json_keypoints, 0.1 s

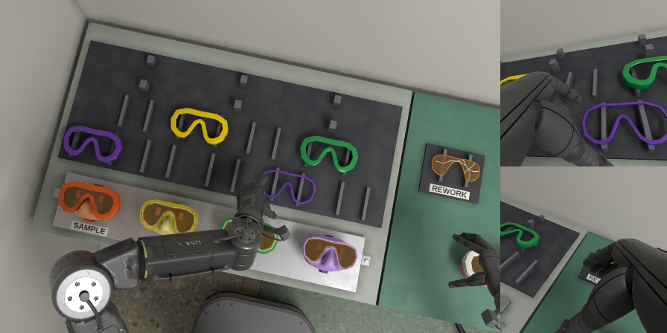R 483 -319 191, -1 46 -89, 100 3 0, 81, tips 12 -9 104, 18 87 105, 3 88 106, -10 88 102, -23 85 88. L 540 75 85, 16 -40 -90, -91 -42 3, 55, tips 12 7 104, 12 -84 105, 5 -37 63, -9 -34 56, -18 -33 50. Base. Camera 446 115 1146, 14 2 -99, 21 -98 1
{"right": {"points": [484.7, -373.9, 297.5, 432.7, -320.5, 190.9, 533.2, -317.8, 190.6], "thumb": [12.3, -8.7, 103.8], "index": [17.6, 87.1, 104.9], "middle": [3.3, 87.7, 105.5], "ring": [-10.4, 88.2, 102.3], "little": [-23.1, 84.6, 87.6]}, "left": {"points": [521.4, 122.7, 193.4, 506.4, 59.6, 85.7, 574.2, 90.8, 83.9], "thumb": [12.1, 6.7, 104.4], "index": [12.5, -84.4, 105.1], "middle": [5.4, -36.7, 62.6], "ring": [-8.7, -33.7, 55.7], "little": [-18.2, -32.8, 50.1]}, "base": [0.0, 0.0, 0.000]}

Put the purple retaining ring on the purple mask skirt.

{"right": {"points": [484.6, -374.0, 297.1, 432.6, -320.6, 190.5, 533.1, -317.9, 190.2], "thumb": [12.1, -8.7, 103.5], "index": [17.5, 86.5, 104.7], "middle": [3.4, 87.9, 105.5], "ring": [-10.3, 88.6, 102.3], "little": [-23.5, 86.3, 86.5]}, "left": {"points": [555.3, 126.0, 164.6, 538.8, 58.2, 60.1, 608.5, 84.5, 58.6], "thumb": [12.2, 6.7, 104.9], "index": [12.0, -85.1, 105.2], "middle": [5.4, -36.2, 62.7], "ring": [-8.8, -33.8, 55.9], "little": [-17.7, -32.8, 50.7]}, "base": [0.0, 0.1, 0.000]}
